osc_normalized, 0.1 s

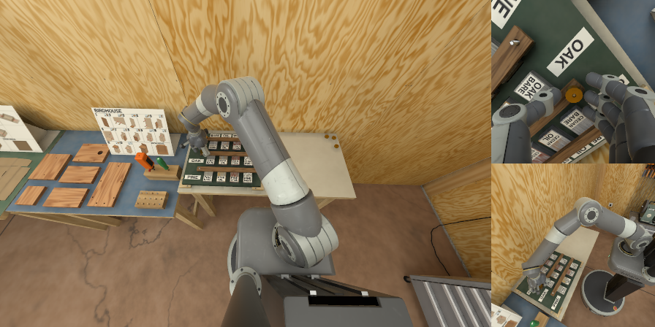R 559 422 70, 5 4 -100, 76 65 6, 35, tips 0 -31 176, 30 28 178, 0 28 178, -30 28 178. Base. Camera 7 157 878, 50 1 -87, 1 -100 0

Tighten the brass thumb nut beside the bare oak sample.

[-0.003, 0.003, -0.004, -0.007, -0.004, 0.019, 0.54, 0.000, 0.000, 0.000, 0.000, 0.000, 0.000, 0.000, 0.000, 0.000, 0.000, 0.000, 0.000, 0.000, 0.000, 0.000]
